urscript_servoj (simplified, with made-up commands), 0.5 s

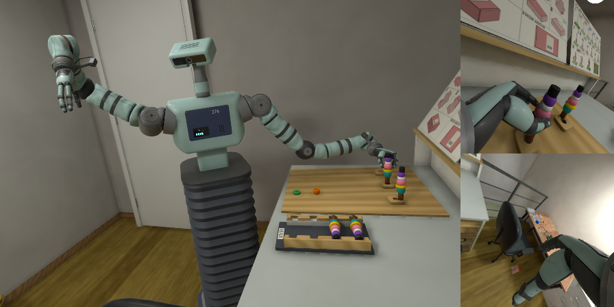R joints 39 127 -9 101 149 -91 42, 339 -420 514, 0 0 -100, 100 0 0, 81, tips 13 -10 103, 18 89 104, 3 90 105. L joints 11 33 84 62 97 -102 26, 305 680 99, 71 -59 -38, -64 -77 0, 13, tips 13 -21 104, 12 -56 105, 5 -37 53. Torso joints 399. Base. Camera 1279 -111 565, -95 15 -29, 19 97 -13
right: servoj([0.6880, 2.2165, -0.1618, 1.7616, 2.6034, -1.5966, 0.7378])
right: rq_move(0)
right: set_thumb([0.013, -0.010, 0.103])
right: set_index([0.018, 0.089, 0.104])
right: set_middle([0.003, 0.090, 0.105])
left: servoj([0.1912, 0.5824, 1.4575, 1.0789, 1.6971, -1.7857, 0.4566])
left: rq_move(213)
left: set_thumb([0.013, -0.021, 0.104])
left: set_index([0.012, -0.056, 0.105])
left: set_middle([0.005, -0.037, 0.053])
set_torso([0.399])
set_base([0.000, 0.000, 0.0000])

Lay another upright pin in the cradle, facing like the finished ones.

right: servoj([0.6879, 2.2161, -0.1618, 1.7604, 2.6037, -1.5975, 0.7373])
left: servoj([0.1971, 0.3943, 1.2961, 1.5676, 1.4416, -1.7974, 0.7115])
left: rq_move(255)
left: set_thumb([0.015, -0.046, 0.096])
left: set_index([0.017, -0.031, 0.095])
